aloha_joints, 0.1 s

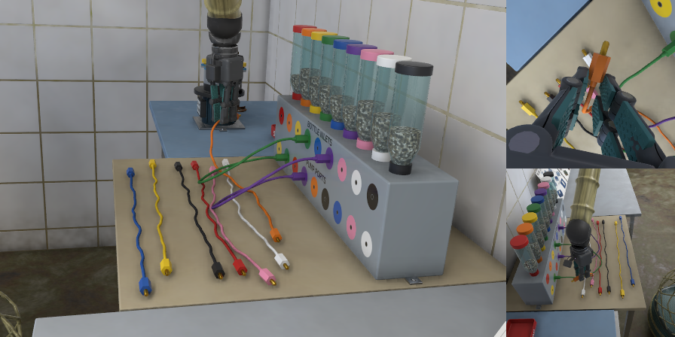R joints 107 6 45 89 -69 -47 41, 760 84 143, 4 3 -100, 46 -89 0, 17. Torso joints 805. Base. Camera 327 -1335 503, 32 89 -32, 94 -32 5
[1.863, 0.110, 0.780, 1.559, -1.211, -0.814, 0.722, 0.15, 0.805, 0.000, 0.000, 0.000]

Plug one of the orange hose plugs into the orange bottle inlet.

[1.880, 0.112, 0.754, 1.559, -1.191, -0.811, 0.857, 0.08, 0.806, 0.000, 0.000, 0.000]
